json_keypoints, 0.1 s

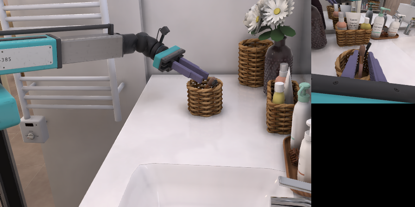R 269 807 130, 88 32 -36, 34 -94 0, 28. Camera 1232 9 613, -77 48 -42, 56 83 -8
{"arm": {"points": [164.0, 769.1, 172.9, 261.2, 829.8, 130.1, 277.5, 784.8, 129.9]}}

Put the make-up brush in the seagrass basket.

{"arm": {"points": [145.4, 762.4, 196.1, 242.6, 823.2, 153.3, 258.9, 778.2, 153.1]}}
